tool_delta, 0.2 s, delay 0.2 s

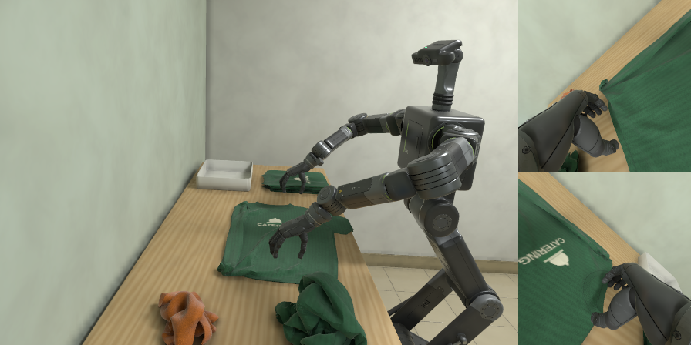R 179 581 1655, -6 100 0, -100 -6 0, 60, tips 15 9 124, 21 84 126, 4 85 125, -13 85 122, -28 87 109. L 118 582 1078, -6 100 0, 99 6 -10, 60, tips 15 -9 124, 21 -84 125, 4 -84 125, -13 -85 122, -28 -87 109. Base. Camera 678, 1 29 96, 100 -5 0

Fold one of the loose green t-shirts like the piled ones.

R502444510504499511501t500500500i500501500m500500500r500500500l500499500 L502546510496500501501t500500500i500500500m500500500r500500500 B500500500
